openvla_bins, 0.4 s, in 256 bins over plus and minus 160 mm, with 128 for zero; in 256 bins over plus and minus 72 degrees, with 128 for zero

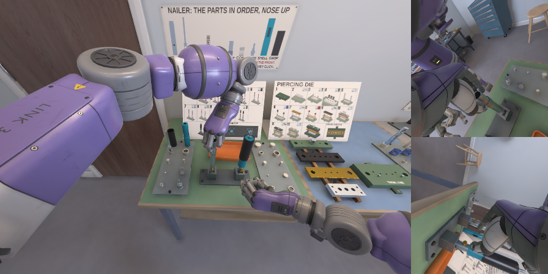R 146 147 450, -21 -36 91, -97 16 -17, 18, tips 15 24 124, 15 70 126, 6 44 74, -10 40 66. L 27 23 444, 1 75 66, 54 -56 63, 22, tips 15 -29 124, 24 -65 125, 6 -65 126, -10 -40 66. Base. Head 10 42. Camera 1295, 0 -74 -67

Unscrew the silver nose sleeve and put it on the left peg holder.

128 128 128 128 128 128 47 128 128 128 128 128 128 128 128 128 128 128 128 127 128 128 127 128 128 51 128 127 128 128 130 128 128 130 128 128 128 128 128 128 128 128 128
